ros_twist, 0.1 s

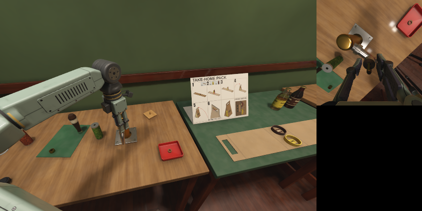R 655 61 970, 0 0 -100, -80 -60 0, 39. Base. Camera 241 -19 1362, 78 -18 -60, -22 -98 0

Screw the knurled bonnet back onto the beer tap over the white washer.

twist: {linear: {x: 0.000, y: 0.000, z: 0.000}, angular: {x: 0.00, y: 0.02, z: 2.03}}
gripper: {position: 0.039}
cmd_vel: {linear: {x: 0.000, y: 0.000}, angular: {z: 0.00}}
